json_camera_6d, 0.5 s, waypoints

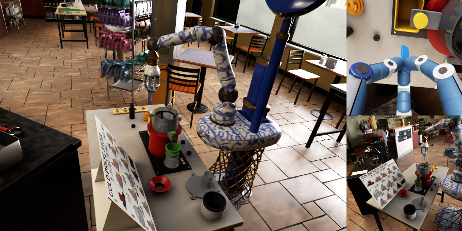R -124 -149 1360, -9 86 50, -6 50 -87, 4, tips 0 -10 146, 8 5 146, -9 5 146. Base. Camera 878, 9 -86 -50
{"arm": {"position": [-0.124, -0.149, 1.360], "rotation": [0.994, 0.110, -0.006, -0.061, 0.497, -0.866], "gripper": 0.004, "thumb": [0.000, -0.010, 0.146], "index": [0.008, 0.005, 0.146], "middle": [-0.009, 0.005, 0.146]}, "base": [0.000, 0.000, 0.000]}

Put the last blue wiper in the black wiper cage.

{"arm": {"position": [-0.092, -0.078, 1.229], "rotation": [0.924, -0.117, 0.364, 0.373, 0.490, -0.788], "gripper": 0.000, "thumb": [0.000, -0.002, 0.142], "index": [-0.007, 0.000, 0.138], "middle": [0.006, -0.001, 0.137]}, "base": [0.000, 0.000, 0.000]}
